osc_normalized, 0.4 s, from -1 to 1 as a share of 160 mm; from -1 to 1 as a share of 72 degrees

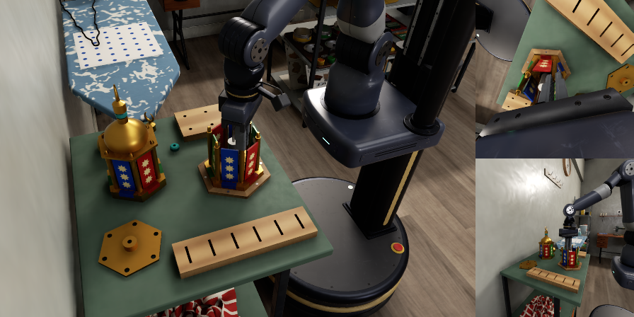R 446 169 144, 0 0 -100, 65 76 0, 7. Base. Camera 671 752 683, -25 -68 -68, -94 34 0

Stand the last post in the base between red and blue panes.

[0.001, -0.002, -0.045, 0.000, 0.000, 0.000, 1.00, 0.000, 0.000, 0.000]
